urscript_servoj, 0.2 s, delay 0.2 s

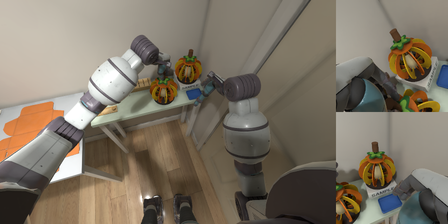R joints 10 13 1 133 15 -93 49, 536 -196 211, 12 46 -88, 88 -46 -12, 119, tips 21 -14 152, 30 130 154, 6 130 155. L joints 50 23 -47 104 29 -80 27, 688 -15 199, 0 0 -100, -91 42 0, 18, tips 23 -39 153, 34 -76 155, 9 -78 154. Torso joints 554. Base. Camera 115 -4 757, 51 -3 -86, -6 -100 0
servoj([0.1784, 0.2246, 0.0099, 2.3276, 0.2678, -1.6190, 0.8585]) # right
rq_move(0) # right
set_thumb([0.021, -0.014, 0.152]) # right
set_index([0.030, 0.130, 0.154]) # right
set_middle([0.006, 0.130, 0.155]) # right
servoj([0.8725, 0.3978, -0.8139, 1.8093, 0.5136, -1.3901, 0.4630]) # left
rq_move(217) # left
set_thumb([0.023, -0.039, 0.153]) # left
set_index([0.034, -0.076, 0.155]) # left
set_middle([0.009, -0.078, 0.154]) # left
set_torso([0.554])
set_base([0.000, 0.000, 0.0000])

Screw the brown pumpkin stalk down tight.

servoj([0.8680, 0.3991, -0.8162, 1.8069, 0.5109, -1.3822, 0.4608]) # left
rq_move(206) # left
set_thumb([0.024, -0.035, 0.153]) # left
set_index([0.034, -0.080, 0.155]) # left
set_middle([0.009, -0.082, 0.154]) # left
